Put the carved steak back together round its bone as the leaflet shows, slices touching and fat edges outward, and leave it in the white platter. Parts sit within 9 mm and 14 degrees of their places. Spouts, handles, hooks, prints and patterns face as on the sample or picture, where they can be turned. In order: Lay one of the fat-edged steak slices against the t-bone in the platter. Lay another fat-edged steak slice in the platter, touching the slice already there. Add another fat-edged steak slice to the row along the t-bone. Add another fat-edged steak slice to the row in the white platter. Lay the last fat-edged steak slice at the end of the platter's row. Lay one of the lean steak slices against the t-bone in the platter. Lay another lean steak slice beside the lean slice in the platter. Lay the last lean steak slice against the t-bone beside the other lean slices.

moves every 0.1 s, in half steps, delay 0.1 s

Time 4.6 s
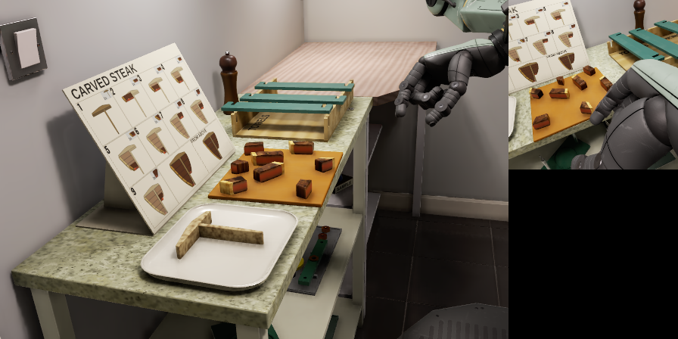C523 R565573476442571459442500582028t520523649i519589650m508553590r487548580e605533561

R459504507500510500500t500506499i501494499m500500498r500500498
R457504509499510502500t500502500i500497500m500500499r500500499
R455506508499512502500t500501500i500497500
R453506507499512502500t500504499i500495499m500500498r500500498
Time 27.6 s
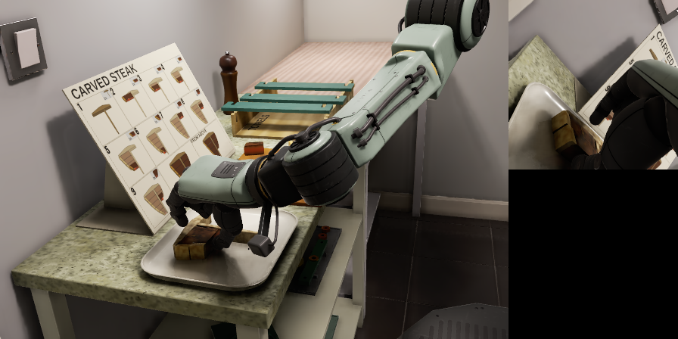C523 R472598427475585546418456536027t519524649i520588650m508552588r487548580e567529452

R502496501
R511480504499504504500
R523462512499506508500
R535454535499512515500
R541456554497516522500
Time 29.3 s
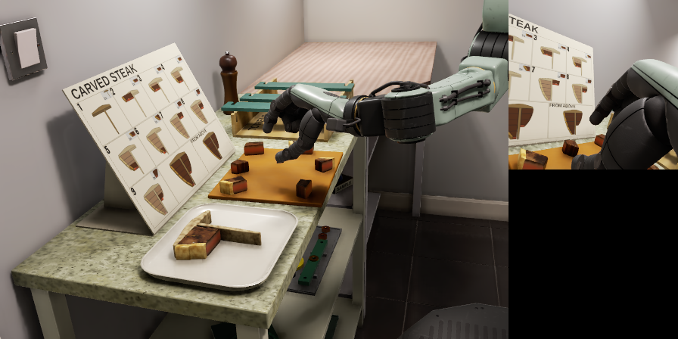C523 R504583478438572531472442577028t519524649i520588650m508553589r487548580e610558502

R533506564470520507500
R532506562469522504500
R530508561470524502500
R528510560472524501500
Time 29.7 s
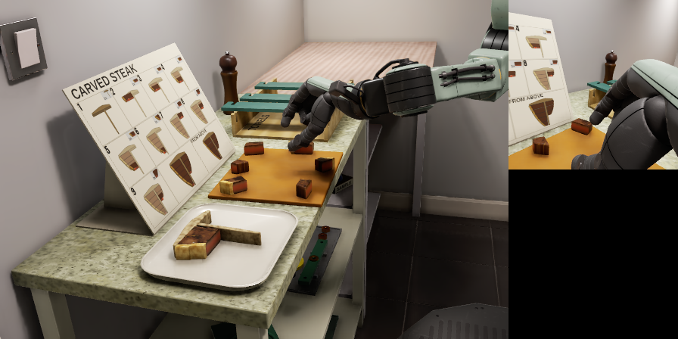C523 R511584492438575522487462592028t519524649i520588650m508553589r487548580e619558510

R529512563473526499500
R528514567473526499500
R525520568473526499500
R524528567475524498500
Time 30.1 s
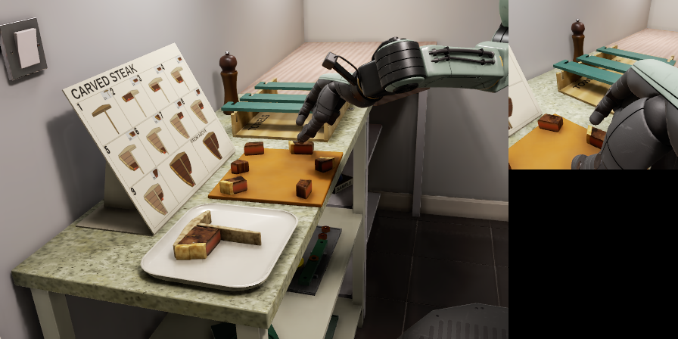C523 R518587506441579516505483599028t519524649i520588650m508553589r487548580e626557513

R515528554482520498500
R504530533487516500500
R497522516494510500500
R498510506498504499500
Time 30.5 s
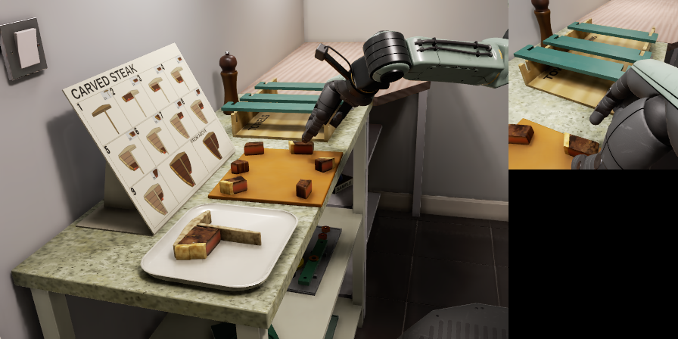C523 R521593518444582512520499598028t519524649i520588650m508553589r487548580e630556512

R500500500
hold
hold
R496506501t500504500i500496500
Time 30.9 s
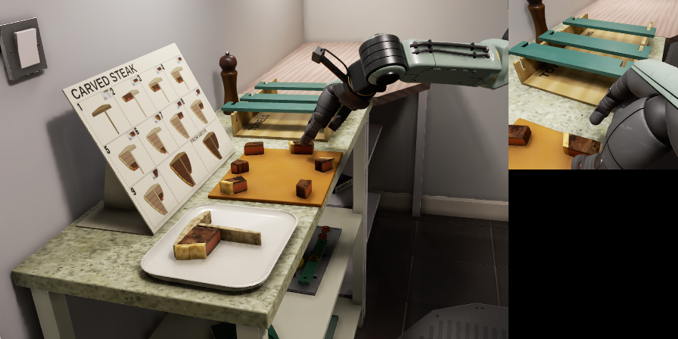C523 R521595518444582512522500598028t519524649i520588650m508553589r487548580e630556512

R489516502t500507500i500493500
R487522502t500510500i501490500
R489524502t500511500i501489500
R493518502t500504500i500498500
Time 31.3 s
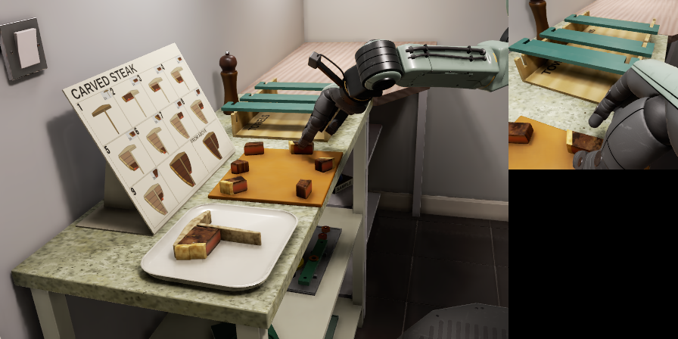C523 R519597518444582512522500598018t520530649i520582650m508553589r487548580e628557511

R496510501t500503499i500495499m500500499r500500499
R498506499t500499500i500498500m500500501r500500501
Rt500503500i501496500r500500501
Rm500500501
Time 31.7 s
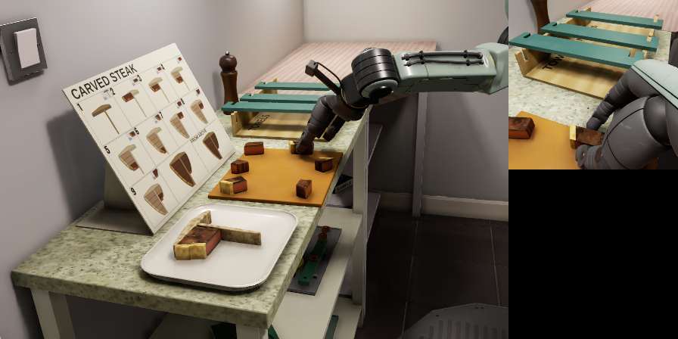C523 R518600519444582512522500598009t520536648i521575650m508553589r487548579e627557511

Rt500504500i500498500
Rt500502499i500497499m500500499r500500499
R501486498500498500500t500505498i500493498m500499496r500500496
R498462493502494501500i501493498
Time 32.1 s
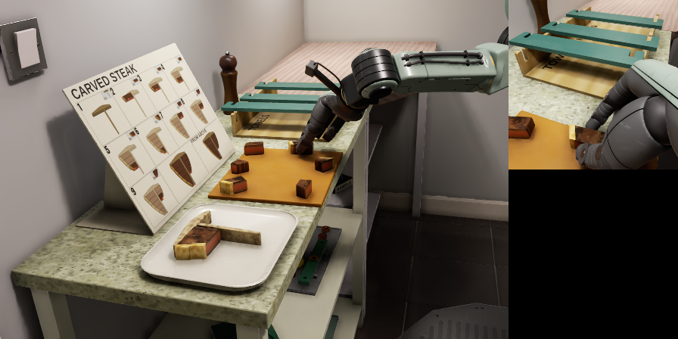C523 R518600519444582512521500598007t520538649i521574650m508553590r487549580e627557511

R491448471505486504500t501506498i501493498m500500496r500500496
R481446445508474507500t501506499m500500496r500500497
R476456426510468508500m500500496r500500497
R475470420512466508500m500500496r500500497
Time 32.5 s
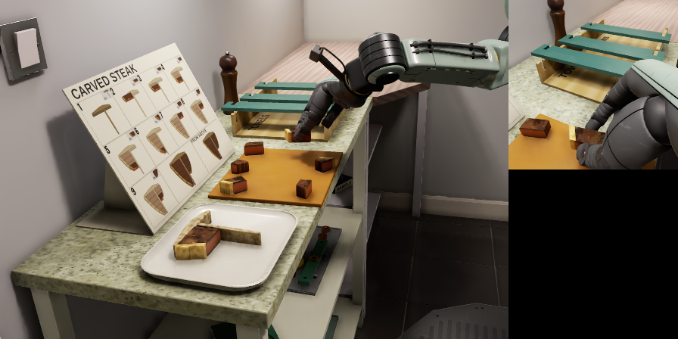C523 R516591512441580509510497599006t520538648i521572650m508552585r487549575e628557512

R473482417511466510500m500500496r500501497
R474490421511466512500
R473494423511464512500m500500496r500501497
R475498426511464510500
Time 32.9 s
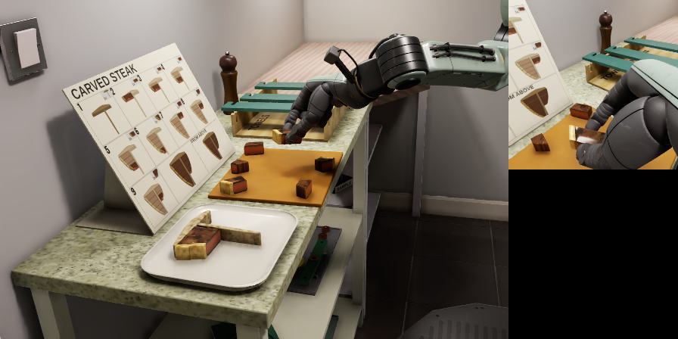C523 R510585494434575500486487598006t520538648i521572650m508552580r487549572e625557513

R475500426512464508500m500501497r500501497
R475502426510464508500
R475502426510464508500
R475504426510464508500m500501499r500501499
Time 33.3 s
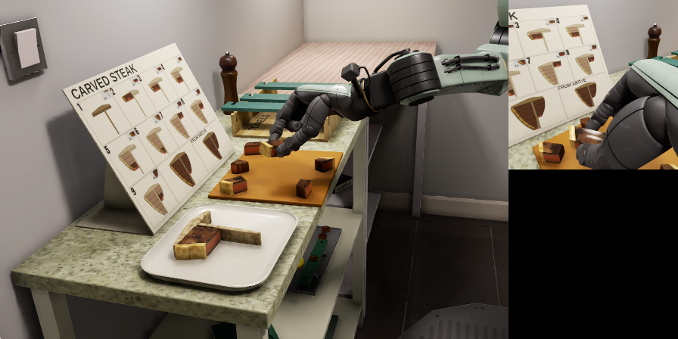C523 R504585477431571489462477590006t520538648i521572650m508553576r487551568e623557513

R473504423511464506500
R472506421513464505500
R471508418513464505500
R468510415514464503500
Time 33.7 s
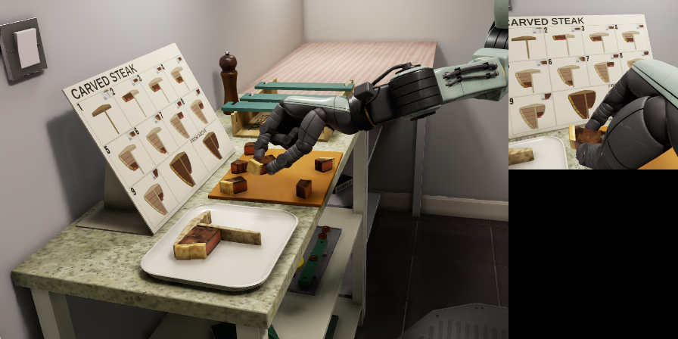C523 R498586459432570478441467574006t520538648i521572650m508554575r487551567e620557511

R467512411514464503500
R466514408512464502500
R466520408512466502500
R467524411511468504500
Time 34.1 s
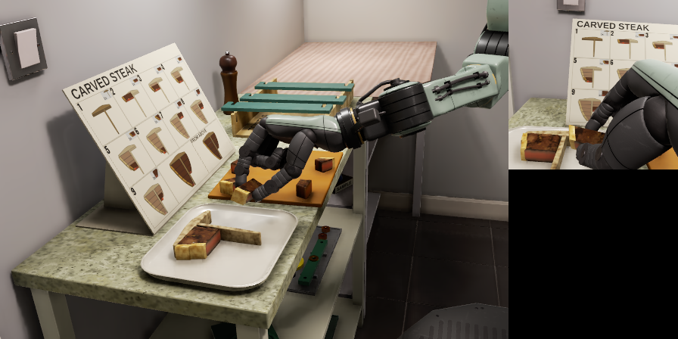C523 R491588439438572468425459552006t520538648i521572650m508554575r487551567e613558504

R475526430507474504500
R485528457503482503500
R492522480502490501500
hold
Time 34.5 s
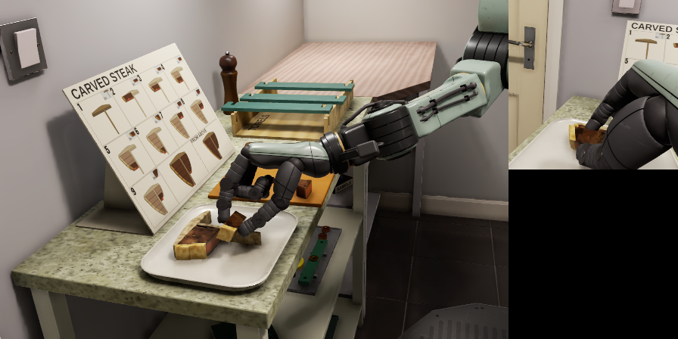C523 R486594423443572461418453534006t520538648i521572650m508554575r487551567e606557498

hold
hold
R499504502i501495499
R498516506499502502500t500503499i500498499
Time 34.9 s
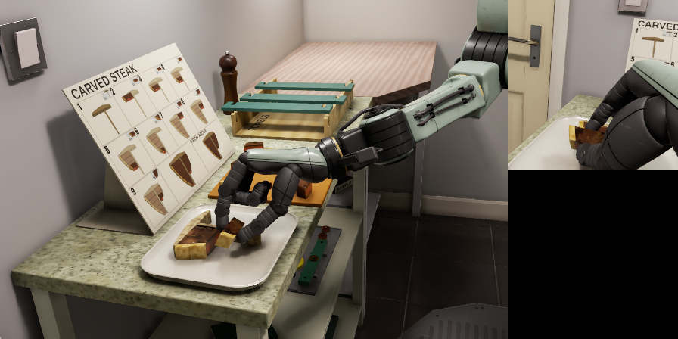C523 R486595422443572461418453532006t520538648i521572650m508554575r487551567e605557497

R499526510499506502500t500499500i500500499
R499524508i500501500
R499516502t500499500
R497506501t500499500i500501500
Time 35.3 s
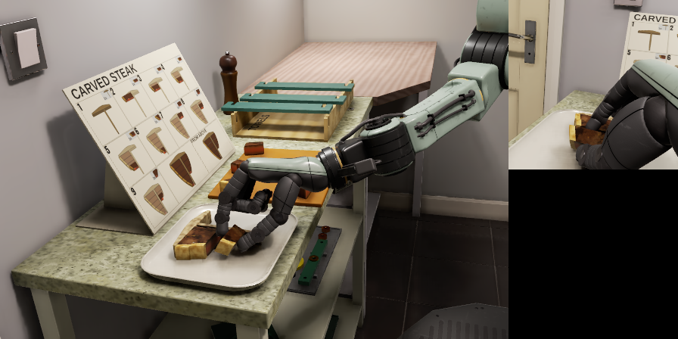C523 R485599424442572462419453535008t519536648i521573649m508554575r487551567e605557497

R495498502t500498500i499501500
R490494505t500494500i499506500m500500502r500499501
R483490507t500491500i499510500m500499506r500498506
R475490511t500489500i499512500m500499505
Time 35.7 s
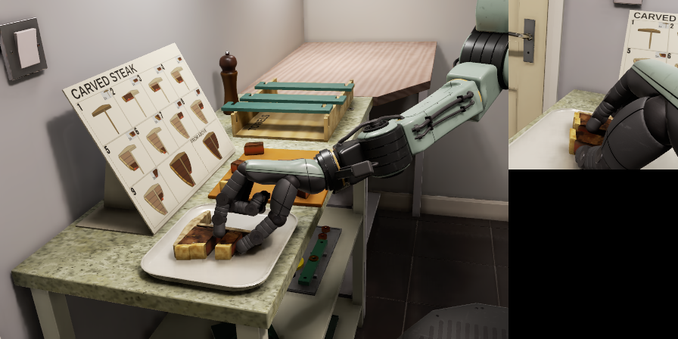C523 R484600425442572462419453535012t519534648i521576650m508554576r487551568e604557496

R472492514t500493500m500499508r500499507
R478496509m500500507r500499506
R485500507m500500507r500499505
R492500504i500501500r500499504
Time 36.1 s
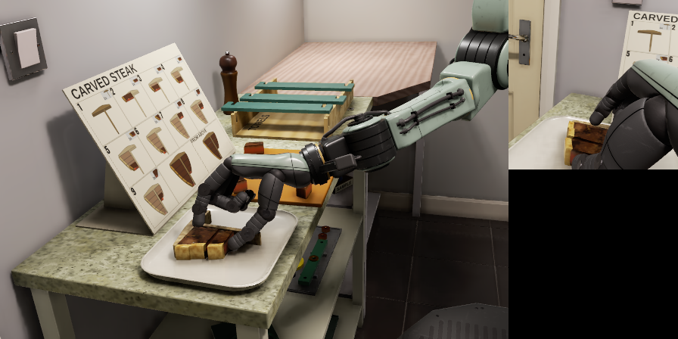C523 R479598427442572462419453535027t519524648i520588650m508553585r487549576e602556496

Rr500500502
Rm499500501
hold
R502496501
R508480503498504499500m500500501
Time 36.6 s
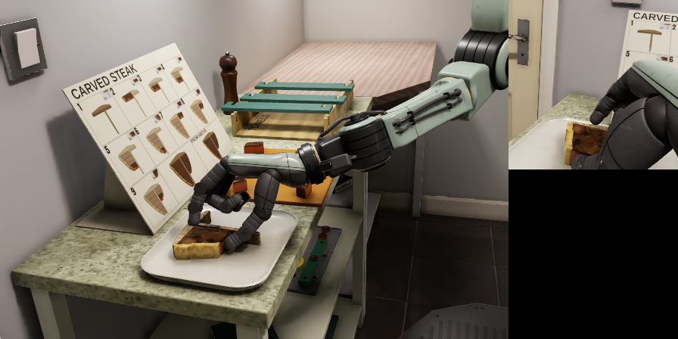C523 R478598427442572462419453535028t519523648i520589650m508553589r487548580e601556495

R516460510494506498500
R519446532489512494500
R519438557484520492500
R520452577480524491500
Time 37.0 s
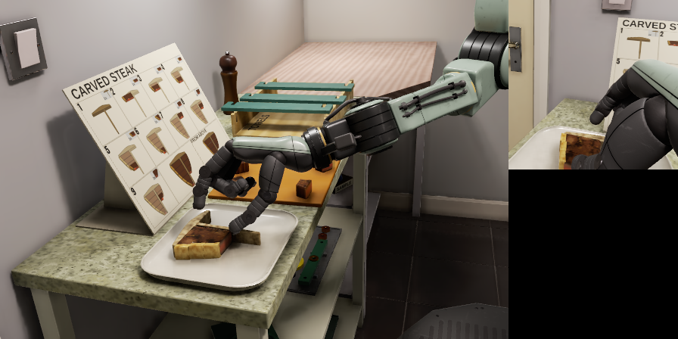C523 R480590430441571462420456541028t519524648i520589650m508553590r487548580e605557498

R520470585478526490500
R515486585480526489500
R514496583483528488500
R513504579484530484500
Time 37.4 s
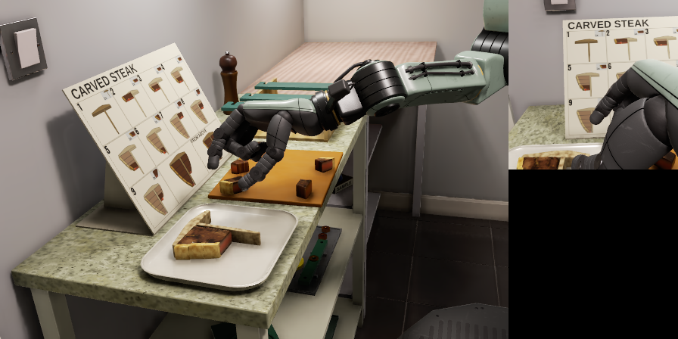C523 R485582448440570462426470561028t519524648i520589650m508553590r487548580e612558504

R510508575487528481500
R509514573491528478500
R507520572493528477500
R502530568494526479500
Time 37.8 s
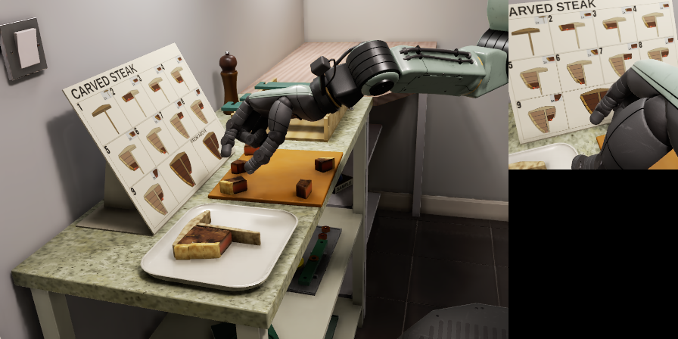C523 R488584465442575467438487578028t519524648i520589650m508553590r487548580e615558506

R496540560496524482500
R492540537497518484500
R489534515498512489500
R492520504
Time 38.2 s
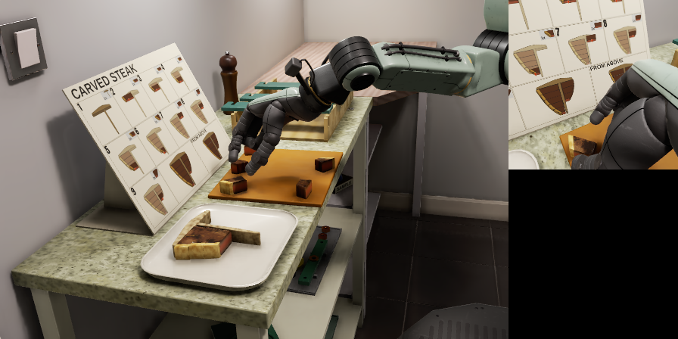C523 R487592477448581472451499587028t519524648i520589650m508553590r487548580e612558505

hold
hold
R500498500
hold
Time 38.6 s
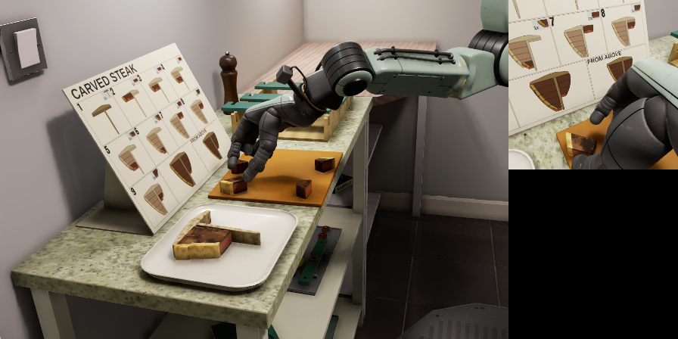C523 R487595478449582473453500588028t519524648i520589650m508553590r487548580e611558504

hold
R492510497500502500500t500503500i500497500
R487520494t500506500i500494500
R487522494t500509500i500491500
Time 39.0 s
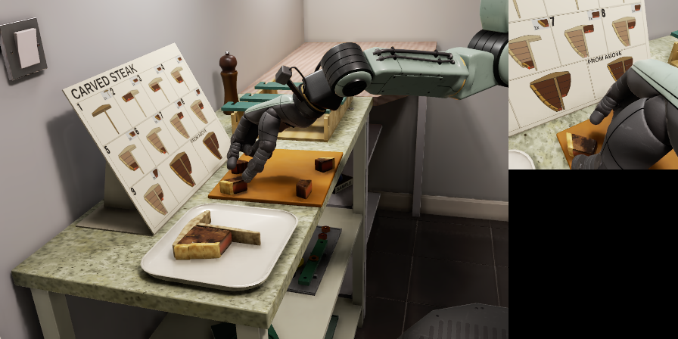C523 R486596477449582474454500589027t519524648i520588650m508553590r487548580e610558504

R491522495t500510500i501489500
R494516498t500510500i501489500
R498510499t500499500i500499500
Rt500504499i500495499m500500497r500500498
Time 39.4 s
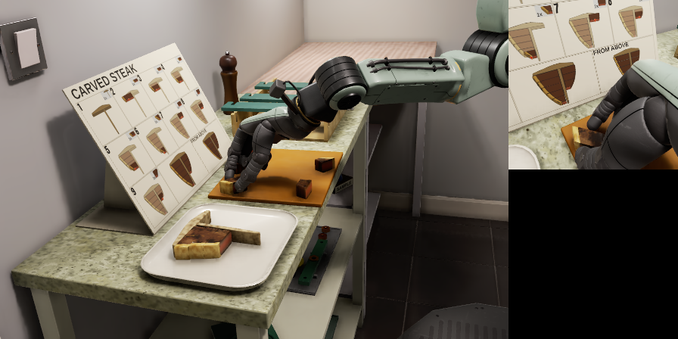C523 R484600476449582474454500589010t520535648i521577650m508553590r487548580e608557503

Rt500500501i500498500m500499500r500500501
Rt500503500r500500501
Rt500499500i500501500m500500501r500500501
R500498500t500503499i500497499m500501499r500500498
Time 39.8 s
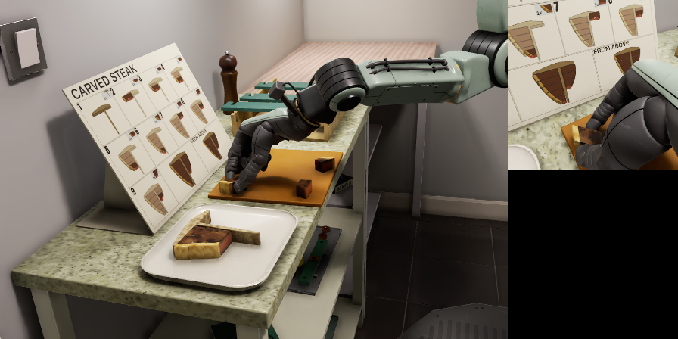C523 R484601476449582474454500589008t520536649i521574650m508552589r487548580e608557503

R501478498501498503500t501505498i501494498m500500496r500500496
R501454492502494505500t501507498i501493498
R505442472502484511500m500500496r500500496
R508442452504476518500m500500496r500500497
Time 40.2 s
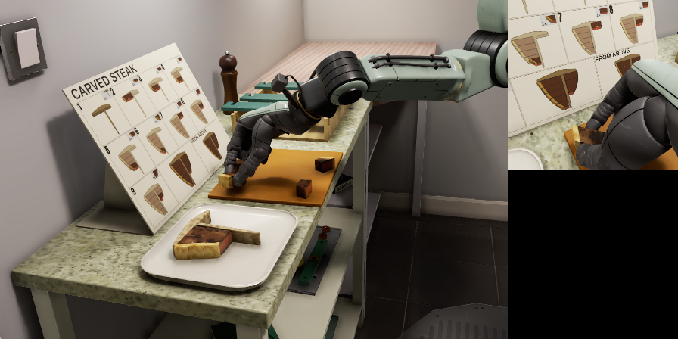C523 R484596475448581473452498588006t520538648i521573649m508552586r487548577e608558503

R511458436507474522500t500505499m500500496r500500497
R511474430509472524500m500500496r500501497
R510490427509472522500m500500496r500501497
R508496427510472520500
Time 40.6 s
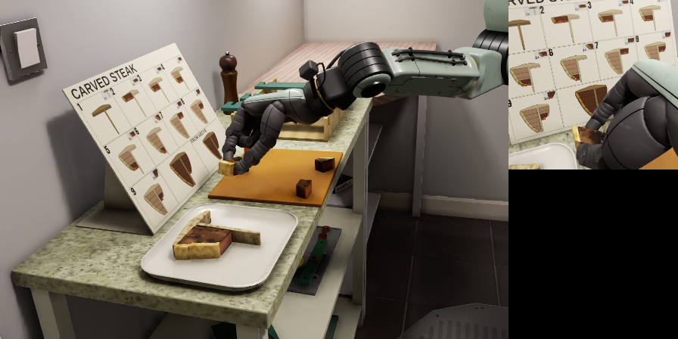C523 R486586462442575467437485577006t519538648i521572649m508553581r487549573e613558505

R509502423511470518500m500500497r500501497
R511506419514470515500
R512512415519472513500m500501498r500501497
R511518411520472511500
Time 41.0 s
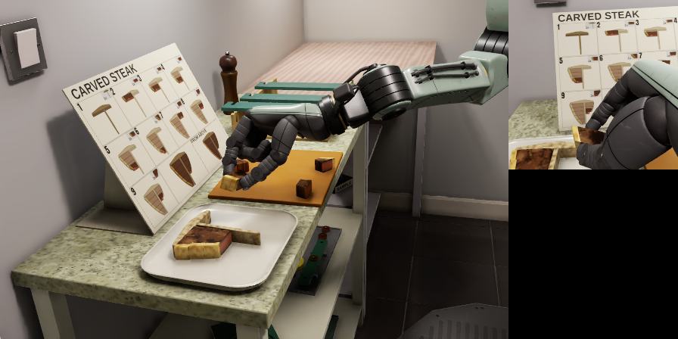C523 R487586445440570461426469559006t519538648i521572649m508553578r487550569e613558505

R509524410520474509500
R509532418519478506500
R507534441513482505500
R504530470507488504500
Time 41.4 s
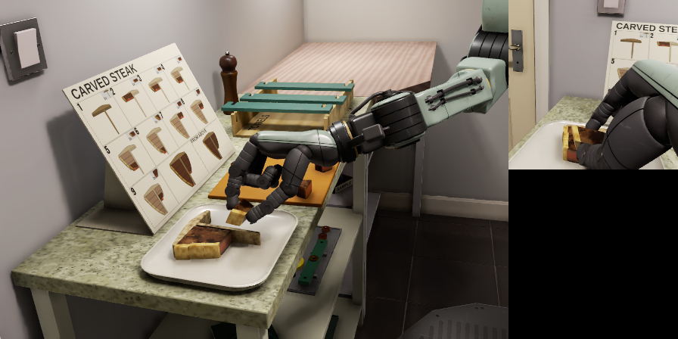C523 R490591426442572462419456539006t519538648i521572649m508554577r487551567e609557500

R501518490
hold
hold
hold
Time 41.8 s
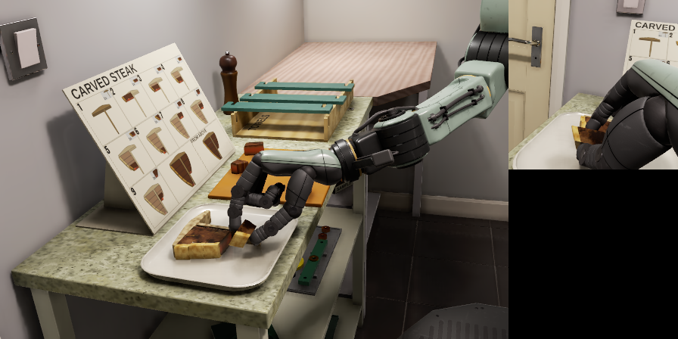C523 R490595421443572461418453533006t519538648i521572649m508554577r487551567e607557499

hold
R498514506498502499500t501504499i500496499m500500499r500501500
R499526510496506501500t500501500i500499500m500500499
R499524508t500499500i500501500m500500501r500499500
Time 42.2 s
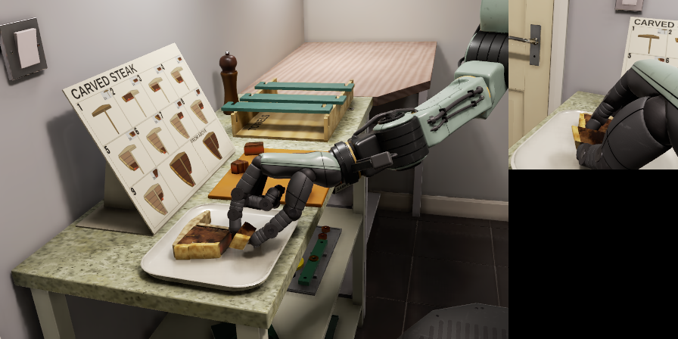C523 R490597422442572461419453535006t519538648i521573649m508554576r487551567e607557499

R499516504m500500501r500499500
Rt500499500i500501500
R495496502t500499500i500501500
R490492505t500496500i500503500
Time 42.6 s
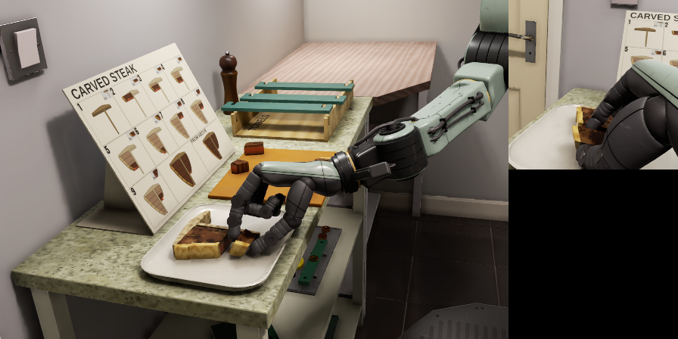C523 R490600423441571461419453536009t519536648i521574650m508554577r487550567e607557498

R482490509t500493500i499508500m500500502r500499503
R477490511t500490500i498511500m500501505r500499506
R475492512t500491500i498510500m500500506r500499506
R477496511i499507500r500499507
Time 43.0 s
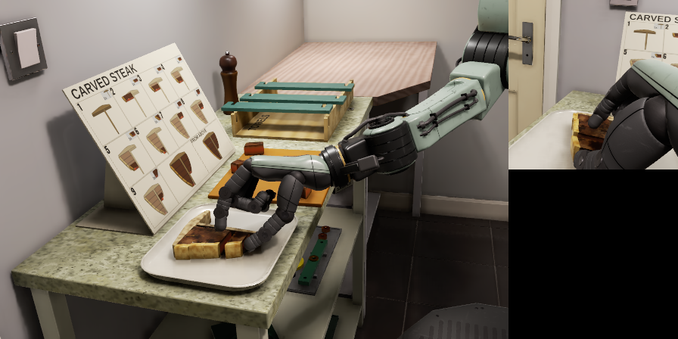C523 R486598425442571461419453536022t519528648i520584650m508554580r487549572e606557498

R485500507m500497506r500499506
R492500506m500498505r500500505
Rt500499501m500499504r500500503
Rm500501502
